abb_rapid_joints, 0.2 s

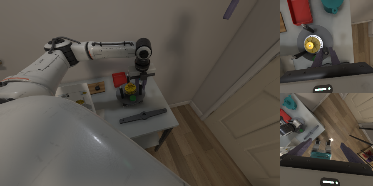R joints 147 -3 -124 45 153 -110 42, 439 -31 1335, 0 0 -100, 0 -100 0, 128. L joints 84 53 -85 107 77 -94 103, 474 279 954, 11 13 -99, 76 -65 0, 28. Torso joints 396. Base. Head 35 48. Camera 135 45 1363, 55 38 -74, 57 -82 0
T_ROB_R: MoveAbsJ [147.1,-3.2,-124.4,45.1,153.2,-110.2,41.7], vmax, fine, tool0;
T_ROB_R: g_MoveTo 128.0;
T_ROB_L: MoveAbsJ [84.2,52.8,-84.7,107.0,77.2,-93.9,103.2], vmax, fine, tool0;
T_ROB_L: g_MoveTo 27.7;
Set_torso [396.0];
Set_base [0.0,0.0,0.0];
Set_head [34.9,48.0];

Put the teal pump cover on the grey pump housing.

T_ROB_R: MoveAbsJ [147.1,-2.9,-124.2,45.9,153.1,-109.8,41.9], vmax, fine, tool0;
T_ROB_L: MoveAbsJ [86.0,52.8,-84.6,107.1,78.6,-94.9,103.1], vmax, fine, tool0;
Set_torso [397.8];
